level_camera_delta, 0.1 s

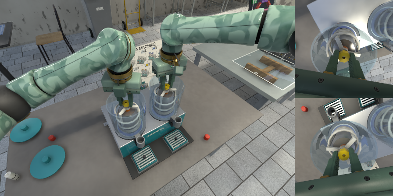R 75 377 397, 0 100 -1, -93 -1 -37, 24. L -76 377 310, 0 100 0, 100 0 -8, 24. Base. Head 0 49. Camera 656, 0 75 66, 100 0 0

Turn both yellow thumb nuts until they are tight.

R499501501500501500497 L500500500499501500497 B500500500 E500500
